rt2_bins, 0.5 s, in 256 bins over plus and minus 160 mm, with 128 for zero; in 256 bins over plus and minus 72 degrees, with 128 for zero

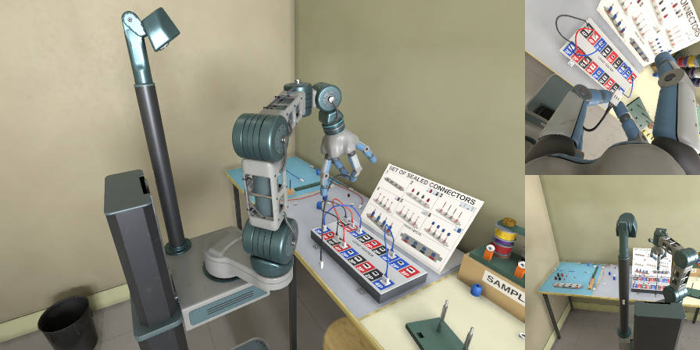R 452 -71 365, 35 -6 -93, -5 -100 5, 10, tips 0 -14 156, 97 0 156, 0 15 157, -97 0 156. Base. Camera -129 -678 731, 39 83 -40, 89 -45 -5

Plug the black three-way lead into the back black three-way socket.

0 128 128 126 128 129 128 255 128 126 129 128 128 128 128 130 131 128 128 128 128 128 128
